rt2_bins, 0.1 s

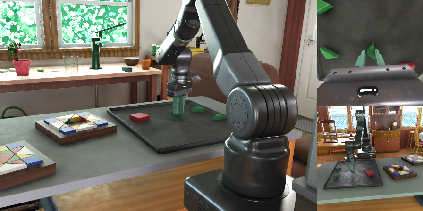R 653 -166 900, 0 0 -100, -34 94 0, 28. Base. Camera -445 547 1278, 84 -47 -26, -48 -87 2

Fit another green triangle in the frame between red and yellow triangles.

0 128 131 137 127 128 123 202 128 128 128
